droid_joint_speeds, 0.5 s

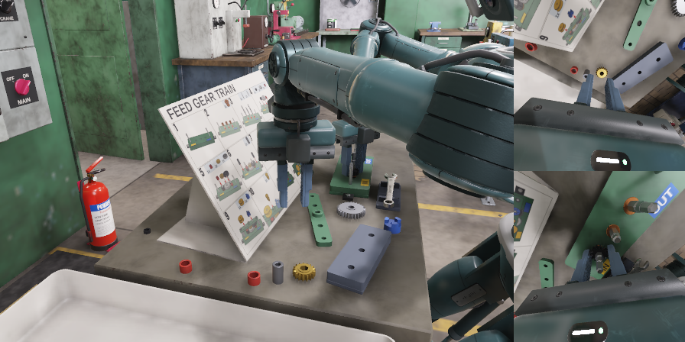R joints 110 34 -106 130 -80 76 -44, 314 -95 902, 0 0 -100, -70 -72 0, 30. L joints 126 61 -112 118 -70 92 -16, 379 260 988, 0 0 -100, -94 -35 0, 22. Torso joints 316. Base. Camera 260 812 1274, 29 -88 -39, -95 -30 -2

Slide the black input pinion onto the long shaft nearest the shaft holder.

[-0.01, 0.00, 0.00, 0.00, -0.01, 0.00, 0.01, 1.00, 0.00, 0.00, 0.00, 0.00, 0.00, 0.00, 0.00, 0.80, 0.000, 0.000, 0.000, 0.000]
